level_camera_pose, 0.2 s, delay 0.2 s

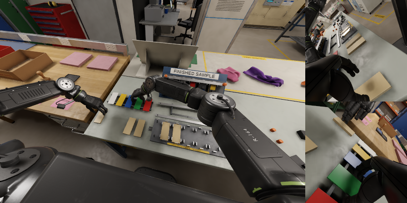R -90 526 406, 0 100 0, -98 0 22, 49, tips 13 8 105, 20 70 106, 5 70 105, -8 34 55, -18 33 50. L -303 499 310, 0 100 0, -99 0 14, 49, tips 13 -8 104, 20 -70 105, 5 -71 106, -8 -34 56, -18 -32 50. Base. Camera 1426, 0 79 61, 100 0 0
R478632351500600500402500522049t500500500i500500500m500500500r500500500l500500500 L424625328500600500401500514049t500500500i500500500m500500500r500500500l500500500 B500500500

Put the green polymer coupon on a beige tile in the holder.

R477632351500600500402500522037t500508500i500492500m500492500 L424625328500600500401500514050r500500499
